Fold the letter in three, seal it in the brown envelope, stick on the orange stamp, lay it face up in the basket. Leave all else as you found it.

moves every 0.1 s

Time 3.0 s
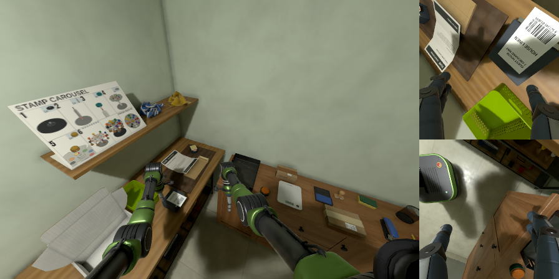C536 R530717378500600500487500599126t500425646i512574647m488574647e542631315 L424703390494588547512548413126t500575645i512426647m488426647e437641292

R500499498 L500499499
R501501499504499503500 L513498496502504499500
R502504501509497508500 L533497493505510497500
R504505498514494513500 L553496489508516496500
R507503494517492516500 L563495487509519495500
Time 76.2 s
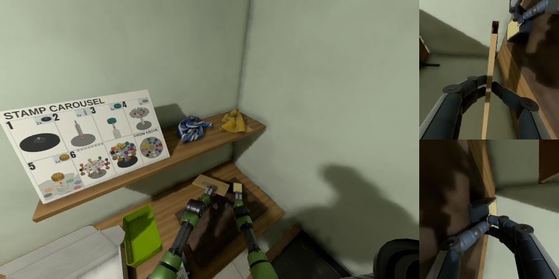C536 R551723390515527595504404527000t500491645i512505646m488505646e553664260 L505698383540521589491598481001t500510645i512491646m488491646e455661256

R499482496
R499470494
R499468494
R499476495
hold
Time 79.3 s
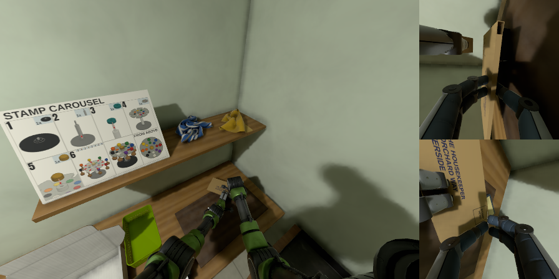C536 R548709394531565570526424559000t500491645i512505645m488505645e549659279 L529723391538520590492598481002t500511646i512492646m488492646e474645281

R499512499
R499518498
R499519498
R499515499499499501500
R499511500495499502500
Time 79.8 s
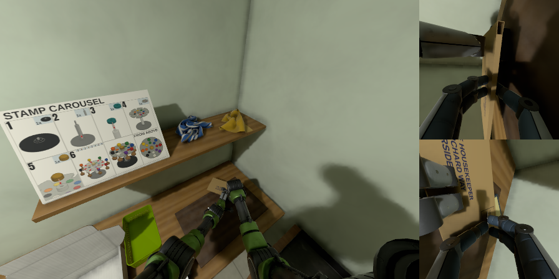C536 R548715394531565570526424559000t500491645i512505645m488505645e549658280 L529723391538520590492598481002t500511646i512492646m488492646e474645281

R500506501490500504500
R501503501485500506500
R501501502482500508500
R501500502481500509500
R501499502480500509500
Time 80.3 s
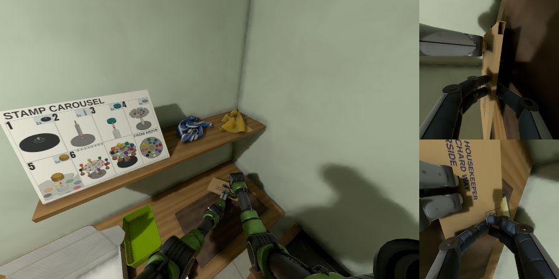C536 R548717394525579557532438572000t500490645i512505645m488505645e550654290 L529723391538520590492598481002t500511646i512492646m488492646e474645281

R501499502480500509500
R501499502479500509500t500505499i500502500m500502500
R501500502479500510500t500508499 L499499499
R501500501482500508500t500508498i500502500 Lt500481490i500513494m500513494
Rt500510496
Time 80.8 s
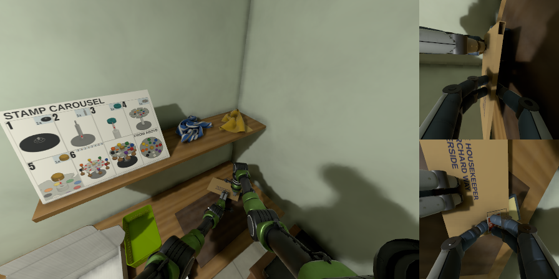C536 R548717395514594531538466586003t500491646i512511647m488511647e551642307 L529723391538520590492598481002t500511646i512492646m488492646e474645281

Rt500511495m500493498
R499501497498500501500m500491497
hold
hold
Rt500500499i500504500m500504500
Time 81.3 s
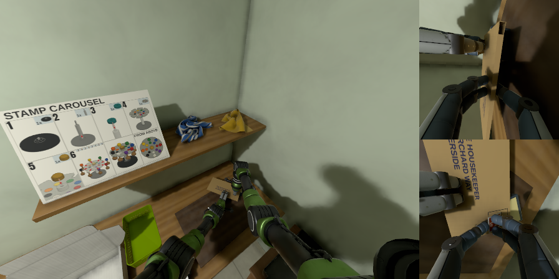C536 R548717395512595529538469587002t500492646i512512647m488512647e552639310 L529723391538520590492598481002t500511646i512492646m488492646e474645282

Rt500500498
R500502499i500504499m500504499
Rt500502497i500504499m500504499
Rm500502499
Rt500503500i500500501m500500501
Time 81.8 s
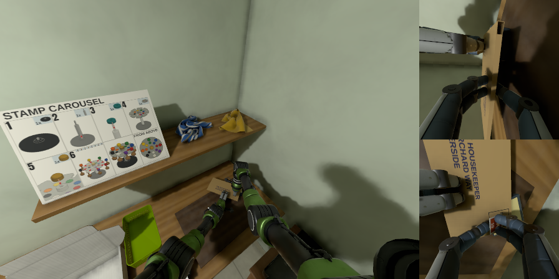C536 R548718395512595528538469587008t500493643i512518646m488517646e552639309 L529723390538520590492598481002t500511646i512492646m488492646e474645281

Rt500502502i500498501m500496501
Rt500504501
Rt500503501i500497500m500496501
Rt500501501i500495500m500495500
Rt500500501i500494499m500493499
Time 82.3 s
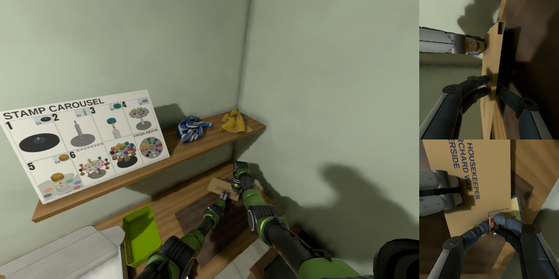C536 R548717395512595529538469587006t500493646i512516648m488516648e552639310 L529723391538520590492598481002t500511646i512492646m488492646e474645281

Rt500499499i500493498m500492497
Rt500499498m500495498
hold
R499500499500499500500
R500498500500497500500
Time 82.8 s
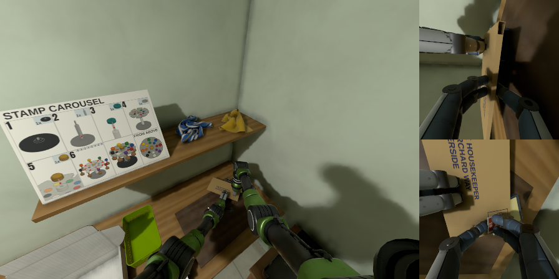C536 R548717395512595529538469587006t500490645i512513646m488513647e552639310 L529723391538520590492598481002t500511646i512492646m488492646e474645281

R500498501499495500500
R501498502499494500500 Lt500480489i500512495m500512495
R500498502500495500500t500505499i500505501m500504500
R500499501500497500500t500507499i500507501m500505500
Rt500507499i500507501
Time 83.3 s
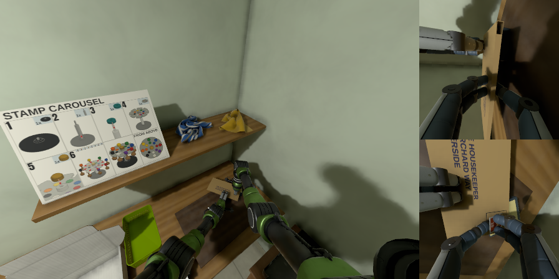C536 R549717396510595529532469589005t500494645i512517647m488516647e552637311 L529723391538520590492598481002t500510645i512491646m488492646e474645281

Rt500506499i500506501m500503499
Rt500502500i500502501m500501500
Rt500498500i500498500m500498500
hold
hold
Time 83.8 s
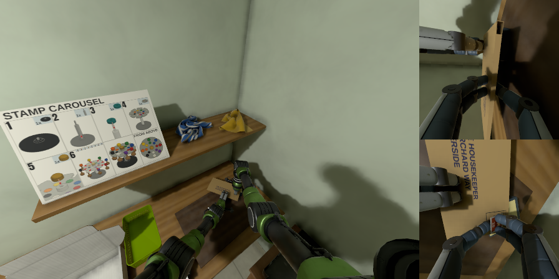C536 R549717396510595529532469589006t500495645i512519648m488517647e552637311 L529723390538520590492598481002t500510645i512491646m488492646e474645281

hold
R499498497
hold
hold
hold
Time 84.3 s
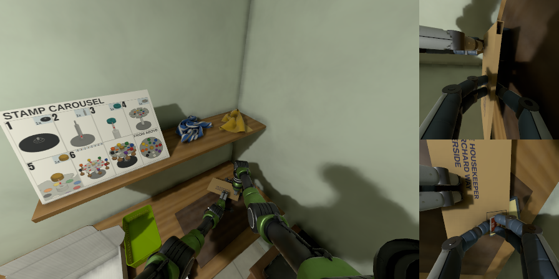C536 R549717396510595529532469589006t500494645i512518647m488516647e552638311 L529723390538520590492598481002t500510645i512491646m488492646e474645281

R499499499
hold
Rt500489501i500498499
R500497502t500477500i500506499m500508499
R502496505t500470499i500515499m500517499
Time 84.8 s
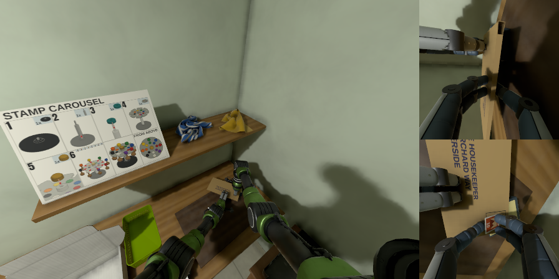C536 R549717396510595529532469589015t500485645i512518647m488517647e552637311 L529723390538520590492598481002t500510645i512492646m488492646e474645281

R502495506501500500500t500462497i500523500m500524500
R502497504t500456494i500527500m500527500
R501499502t500455493i500528500m500528500
R501500501t500459492i500527500m500528500
R500500501t500460489i500527499m500523500 Lt500479489i500511496
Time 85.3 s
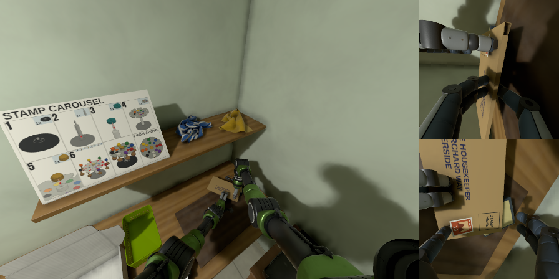C536 R550715399510595529533469589120t500422638i512560647m488560647e552634314 L529723390538520590492598481002t500511646i512493645m488492646e474645281

R500498502501500499500t500474492m500514500
R500498502t500489497i500510499m500510499
R501497503t500505505
R501497502t500511509
R501497502t500514510
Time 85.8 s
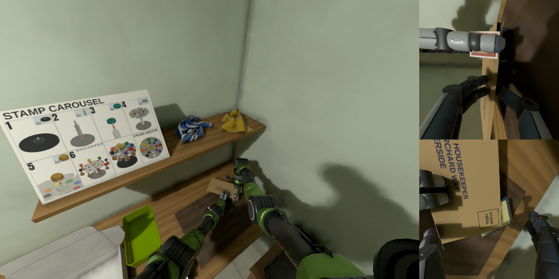C536 R550715400511595530532468589126t500408636i512574646m488574646e552633316 L529723391538520590492598481002t500511645i512491646m488492646e474645281

R501497502501500500500t500515509
R500497503t500514508
R500497504502500500500t500514507
R500497504502500499500t500514506
R501496503502500499500t500513505 Lt500479489i500514494
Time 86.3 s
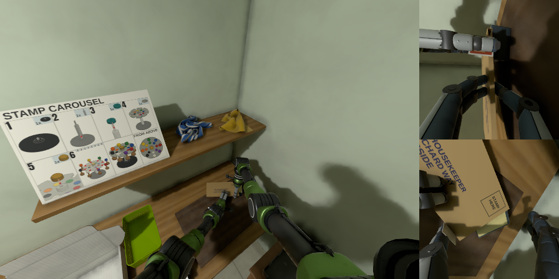C536 R551715402511595531532467589126t500424646i512574646m488574646e553631317 L529723391538520590492598481002t500510645i512490647m488492646e474644281

R501496502502500499500t500510503
R501496502
R501497503502500500500
R501497503t500503501 Lt500480489i500516492m500511496
R500496503502501499500
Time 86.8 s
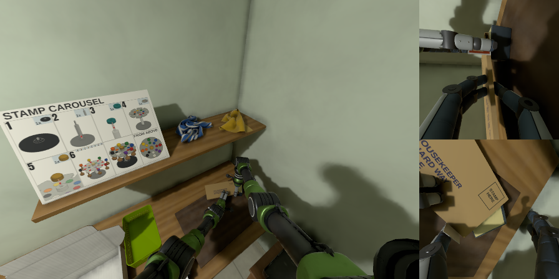C536 R551714403511594532531466589126t500428647i512574646m488574646e553630317 L529722391537520591492598481002t500510645i512490648m488492646e474644281

R500496503502501499500t500502501
R500495503t500502501
R500496502502500500500t500501500
R501496503502500500500
R501496503t500501500
